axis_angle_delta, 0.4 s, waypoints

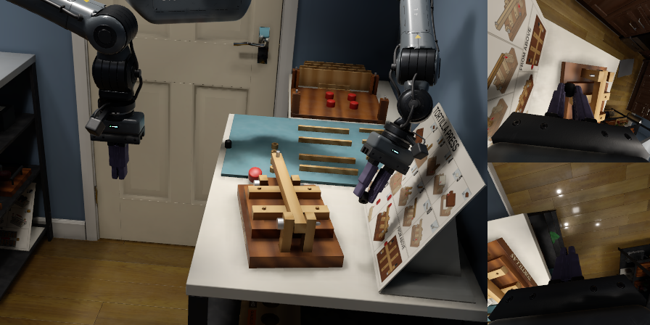R 426 -271 193, 0 0 -100, -45 -89 0, 3. L 582 213 148, 8 -48 -87, -33 -84 43, 19. Base. Camera 1498 -471 759, -82 36 -45, 38 93 5

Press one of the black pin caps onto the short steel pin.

right position: 2.6 5.9 -1.0; rotation: 0.00 0.00 -1.00 16.5; gripper: 0.0
left position: 0.3 -1.0 -0.4; rotation: -0.12 -0.31 -0.94 17.2; gripper: 0.0
